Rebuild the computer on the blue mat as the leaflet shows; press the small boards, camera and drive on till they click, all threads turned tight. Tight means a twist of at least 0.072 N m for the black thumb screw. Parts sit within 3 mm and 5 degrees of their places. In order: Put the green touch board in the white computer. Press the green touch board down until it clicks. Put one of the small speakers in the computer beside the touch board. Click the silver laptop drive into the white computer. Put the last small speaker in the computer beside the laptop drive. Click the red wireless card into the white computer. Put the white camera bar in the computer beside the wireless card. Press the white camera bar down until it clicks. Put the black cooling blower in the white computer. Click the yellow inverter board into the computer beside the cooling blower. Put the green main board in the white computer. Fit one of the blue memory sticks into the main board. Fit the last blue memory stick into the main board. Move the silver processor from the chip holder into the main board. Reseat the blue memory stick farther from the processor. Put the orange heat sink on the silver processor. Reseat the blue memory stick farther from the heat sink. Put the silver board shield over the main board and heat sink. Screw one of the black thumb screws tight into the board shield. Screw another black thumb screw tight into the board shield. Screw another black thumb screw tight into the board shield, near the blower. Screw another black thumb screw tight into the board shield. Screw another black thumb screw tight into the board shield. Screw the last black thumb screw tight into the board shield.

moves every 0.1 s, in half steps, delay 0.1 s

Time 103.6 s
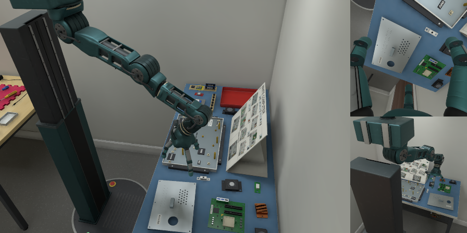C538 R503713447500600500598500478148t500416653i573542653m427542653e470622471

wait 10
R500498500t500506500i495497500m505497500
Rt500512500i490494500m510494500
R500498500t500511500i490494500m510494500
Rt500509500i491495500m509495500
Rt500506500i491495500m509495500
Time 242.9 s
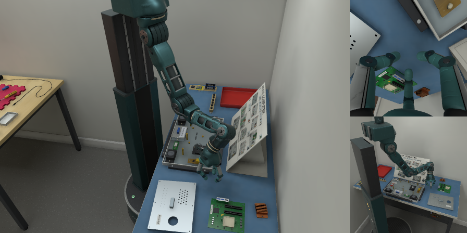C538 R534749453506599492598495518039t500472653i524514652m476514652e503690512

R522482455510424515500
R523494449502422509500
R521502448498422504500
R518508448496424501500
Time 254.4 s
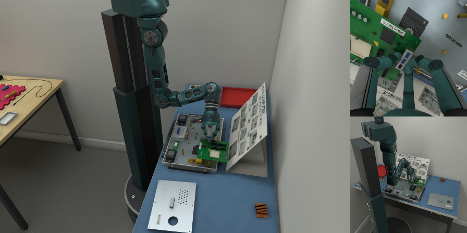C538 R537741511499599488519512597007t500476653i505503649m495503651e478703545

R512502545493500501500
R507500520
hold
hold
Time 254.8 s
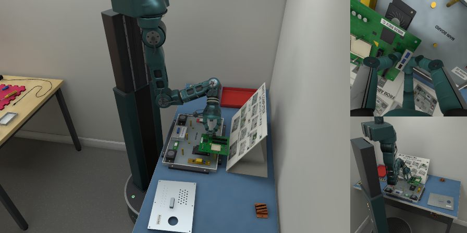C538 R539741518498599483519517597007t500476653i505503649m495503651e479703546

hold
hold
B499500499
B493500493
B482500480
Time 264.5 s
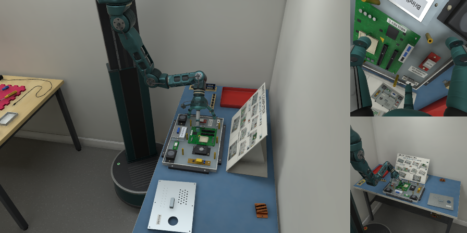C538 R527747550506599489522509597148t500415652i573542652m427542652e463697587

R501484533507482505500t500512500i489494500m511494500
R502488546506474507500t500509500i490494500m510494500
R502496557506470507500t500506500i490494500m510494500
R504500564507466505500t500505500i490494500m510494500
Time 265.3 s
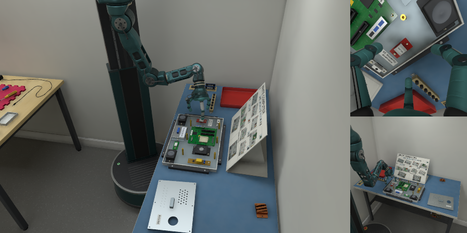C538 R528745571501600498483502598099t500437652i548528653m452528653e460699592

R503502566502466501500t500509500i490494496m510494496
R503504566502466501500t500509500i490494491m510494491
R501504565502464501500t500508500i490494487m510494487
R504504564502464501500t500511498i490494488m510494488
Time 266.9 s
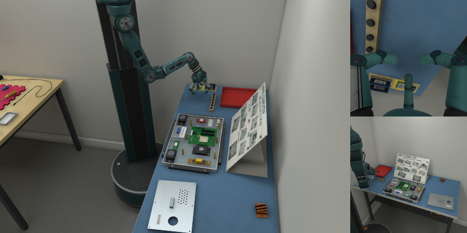C538 R530748625500600499407500537043t500470637i526515637m475515636e455699603

R503504566501466498500
R504504564500466500500
R503504566500464500500
R501506565500464500500
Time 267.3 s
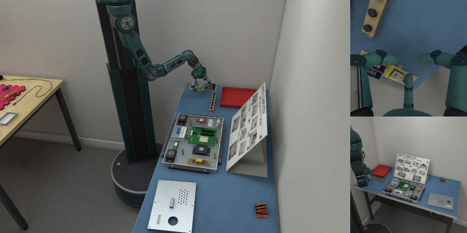C538 R531749639500600499401501513044t500469636i526515637m474515636e457698607

R503506566498464499500
R504508564496466498500
R503510562496466498500
R500512556496470498500
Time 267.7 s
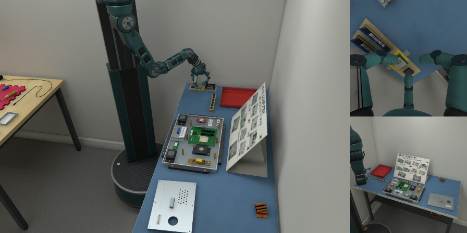C538 R531751652502600496401501487044t500469636i526515637m474515636e460696612

R501516546499476497500
R501526529499484497500
R501524513
R500514504500498500500
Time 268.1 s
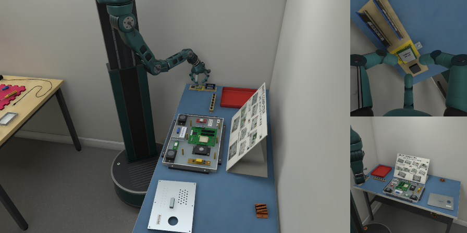C538 R532755660503600495404502472044t500469636i526515637m474515636e462695616

hold
hold
hold
R503504497506506502500
R508510497510512506500
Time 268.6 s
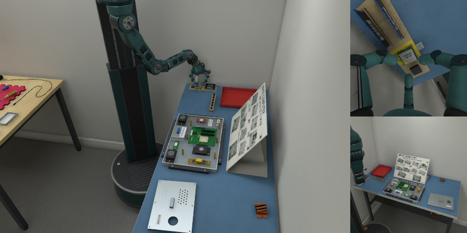C538 R532756661503600495404502472044t500469636i526515637m474515636e462694617

R508516497508512506500
R503520499
R499524497
R497530497t500501502i497498500m502499500
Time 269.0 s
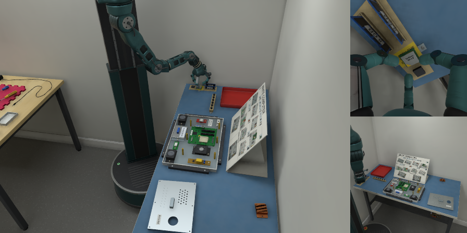C538 R533758661502600500402502478042t500472634i526515637m474515636e463694617

R496532494t500503503i495497500m504498501
R494534493t500503503m504498500
Rt500503503i495497500m504498500
Ri495497500m505497500
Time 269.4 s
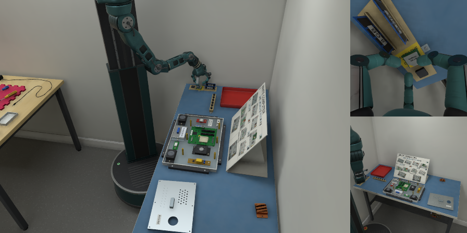C538 R534758662505600502403505478033t500476633i522513637m478513637e463694617

Rt500502502
Rt500502501m501500500
R499502497t500498501i499499499m502499499
Rt500500499i496498497m504497497
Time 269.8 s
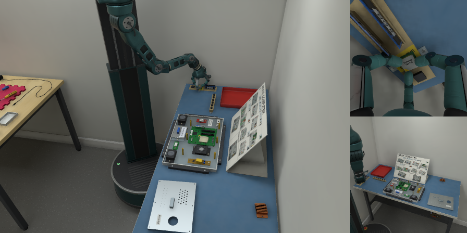C538 R533762661501600500402501478028t500478636i519511637m479512637e464694617

Rt500501499i494496496m507496496
Rt500502499m507496496
Rt500503499i494497497m506496497
Rt500503499
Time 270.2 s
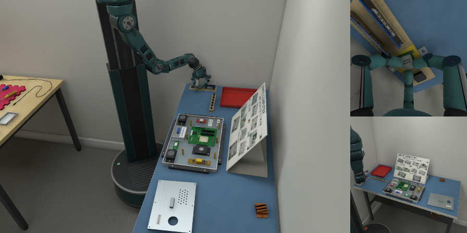C538 R533762661500600500402500478020t500479634i514508634m485508634e464694617

Rt500501502i505503503m496502503
Rt500500503
Ri505503503
Rt500499503
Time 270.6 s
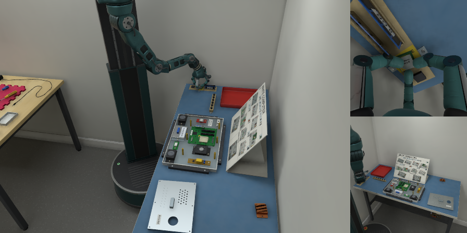C538 R533762660500600500402500478021t500481635i516509636m484509635e464693617

hold
hold
Rt500497502
hold
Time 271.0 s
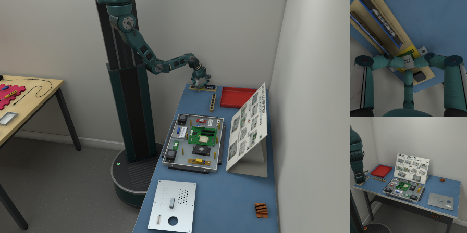C538 R533762661501600500402500478023t500481636i517510636m483510636e464693617

hold
Rt500497503
hold
Rt500497503
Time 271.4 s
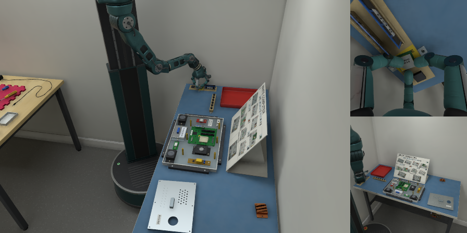C538 R533762661501600500402500478023t500481636i517510636m482510636e464694617

hold
Rt500496502
hold
hold
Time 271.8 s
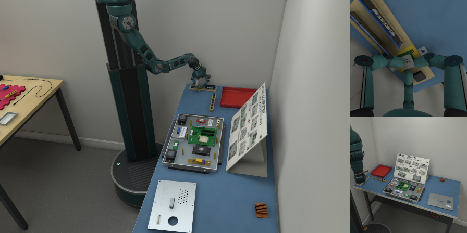C538 R533762660501600500402500478023t500480636i517510636m482510636e464694617

hold
Rt500496503
hold
hold
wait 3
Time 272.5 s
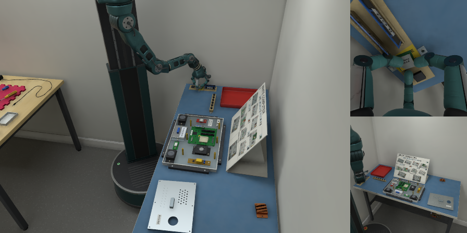C538 R533762660501600500402501478024t500480636i517510636m482510636e464694617

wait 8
R501486498
R502468496
R502462494502506501500
R502476496t500502499
R499492497t500503498
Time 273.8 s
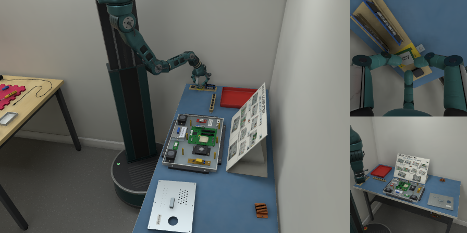C538 R533757660500600500402500479026t500476639i517510636m482510636e463694616

hold
R500500500 B500500500
R502488501500502500500t500495499i506503500m495503500
R503468503502504501500t500491499i509505500m491505500
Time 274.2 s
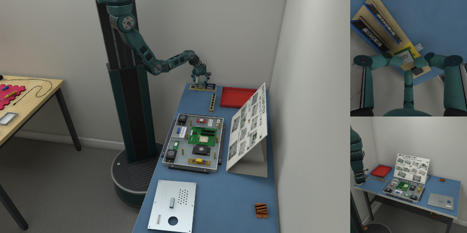C538 R533756659500600500402500481024t500479637i517510636m482510636e463694616

R504466506502508501500
R507480509500512500500
R507506509498510499500
R504526506498506499500
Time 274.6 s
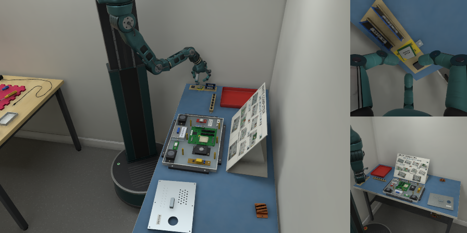C538 R534751661500600501401500486043t500470636i525515636m474515636e464693617

R501528503
hold
hold
R498502499
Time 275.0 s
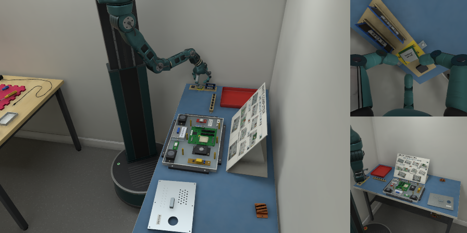C538 R534755661500600500401500489044t500470636i526515636m474515637e465693618

R501514498
R501528498499502502500
R503530499
R497534497499500502500t500502502i498499500m502499500
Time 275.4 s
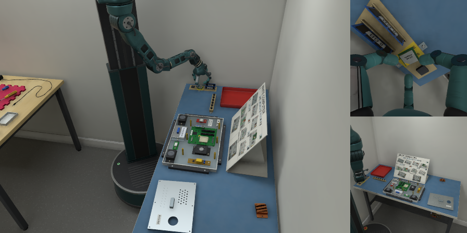C538 R535757661501600500401501489043t500471635i526515636m474515637e465692619

R493536495t500503503i496498500m507496500
R492538494m504497500
Ri496498500m504497500
Ri496498500m504497500
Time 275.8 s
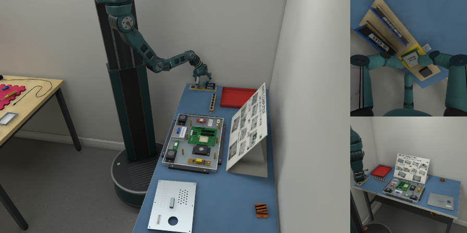C538 R536758662504600501401504489033t500478631i523513636m478513637e466692619

Rt500498506i496498500
Rt500499506i496498500
Rt500499506
Rt500500506
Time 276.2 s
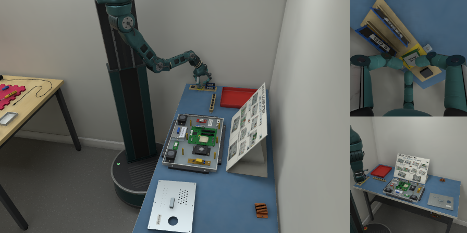C538 R536758662505600501401505489026t500479631i519511636m482511637e465692619

Rt500496505m501499499
Rt500497504i496498498m504498498
R487532490t500499503i494496496m506496496
R489516491
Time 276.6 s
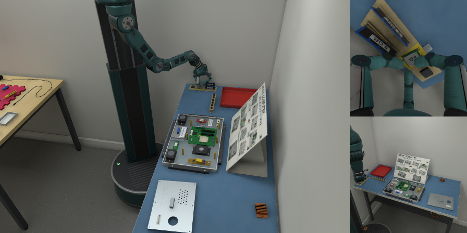C538 R536758662505600501401505489023t500480631i517510636m483510636e465692619

R489498491497502512500t500501504
R492476488498506510500t500500505i505503503m495503503
R499458487500514504500t500500504
R506446474500532500500
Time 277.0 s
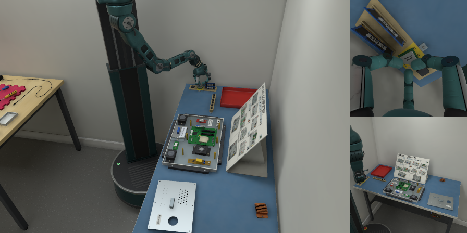C538 R535756661501600500400501490016t500480635i513507633m487507633e465693618

R509448458500548500500
R515454448499564502500t500500499
R519462443499576502500
R524474443499580502500
